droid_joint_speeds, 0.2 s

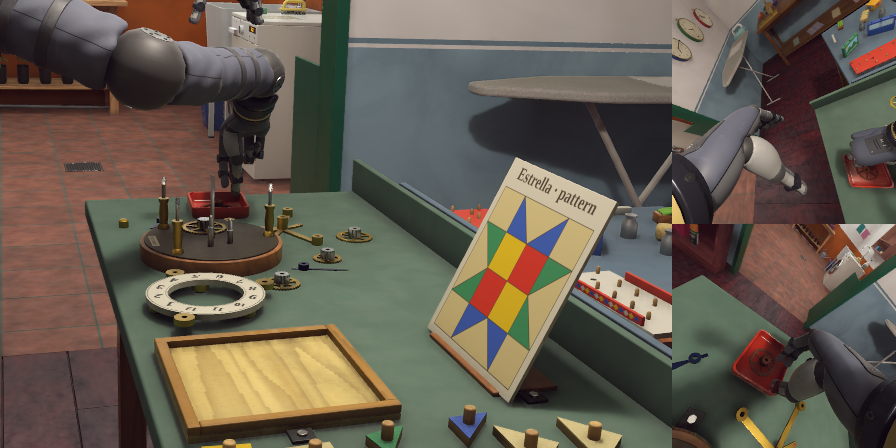R joints 64 38 -74 78 96 -55 -44, 589 -134 855, 0 2 -100, 30 95 2, 28, tips 15 25 125, 24 69 126, 6 68 125, -10 41 60, -22 40 55. L joints 84 6 -61 77 43 -98 57, 630 -24 1110, 0 0 -100, -100 0 0, 96, tips 15 12 123, 21 -106 124, 4 -106 125, -13 -107 122, -28 -104 102. Torso joints 695. Base. Camera -137 -1465 1230, 55 79 -28, 83 -56 5

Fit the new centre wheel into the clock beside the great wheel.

[0.19, 0.40, -0.28, 0.26, -0.83, 0.58, 1.91, 0.71, 0.000, 0.000, 0.000, 0.000, 0.000, 0.000, 0.000, 0.000, 0.000, 0.000, 0.007, 0.019, 0.000, 0.000, 0.000, -0.01, 0.02, 0.00, 0.03, 0.00, 0.00, 0.00, 0.00, 0.000, 0.000, 0.000, 0.000, 0.000, 0.000, 0.000, 0.000, 0.000, 0.000, 0.000, 0.000, 0.000, 0.000, 0.000, 0.002, 0.000, 0.000, 0.00]
